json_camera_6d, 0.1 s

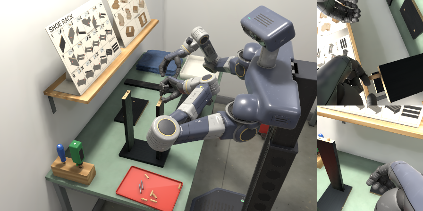R 52 -148 1357, -16 97 16, -95 -19 25, 50, tips 15 14 125, 21 79 125, 4 79 126, -12 80 122, -28 82 109. L 4 -34 1187, -84 51 18, 21 62 -76, 7, tips 18 -31 106, 18 -63 107, 6 -43 74, -10 -40 66, -22 -39 60. Base. Camera 1093, 0 -79 -62
{"right": {"position": [0.052, -0.148, 1.357], "rotation": [-0.274, 0.113, -0.955, -0.949, -0.192, 0.249], "gripper": 0.050, "thumb": [0.015, 0.014, 0.125], "index": [0.021, 0.079, 0.125], "middle": [0.004, 0.079, 0.126], "ring": [-0.012, 0.080, 0.122], "little": [-0.028, 0.082, 0.109]}, "left": {"position": [0.004, -0.034, 1.187], "rotation": [0.499, 0.602, 0.623, 0.206, 0.616, -0.761], "gripper": 0.007, "thumb": [0.018, -0.031, 0.106], "index": [0.018, -0.063, 0.107], "middle": [0.006, -0.043, 0.074], "ring": [-0.010, -0.040, 0.066], "little": [-0.022, -0.039, 0.060]}, "base": [0.000, 0.000, 0.000]}

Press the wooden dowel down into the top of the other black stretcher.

{"right": {"position": [0.051, -0.148, 1.357], "rotation": [-0.274, 0.113, -0.955, -0.949, -0.192, 0.250], "gripper": 0.050, "thumb": [0.016, 0.014, 0.125], "index": [0.021, 0.079, 0.125], "middle": [0.004, 0.079, 0.126], "ring": [-0.013, 0.079, 0.121], "little": [-0.028, 0.082, 0.109]}, "left": {"position": [0.004, -0.026, 1.192], "rotation": [0.503, 0.603, 0.618, 0.205, 0.612, -0.764], "gripper": 0.007, "thumb": [0.018, -0.031, 0.106], "index": [0.018, -0.063, 0.107], "middle": [0.006, -0.043, 0.075], "ring": [-0.010, -0.040, 0.066], "little": [-0.021, -0.039, 0.060]}, "base": [0.000, 0.000, 0.000]}
